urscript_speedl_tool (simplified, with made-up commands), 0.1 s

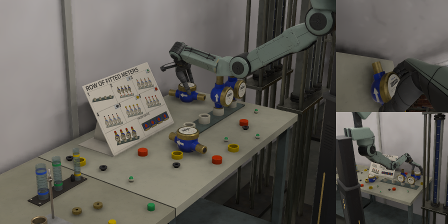R 99 871 2549, 34 94 3, -10 0 100, 99, tips 20 -2 149, 27 115 150, 6 116 149, -16 113 146. Base. Camera 941, 0 37 93, 100 0 0

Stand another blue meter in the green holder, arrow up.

speedl(in_tool([0.013, 0.005, 0.020, 0.00, 0.00, 0.00]), a=5)
rq_move(52)
set_thumb([0.000, 0.036, 0.002])
set_index([0.000, -0.034, 0.002])
set_middle([0.000, -0.032, 0.000])
set_ring([0.000, -0.029, 0.000])
set_base([0.000, 0.000, 0.00])
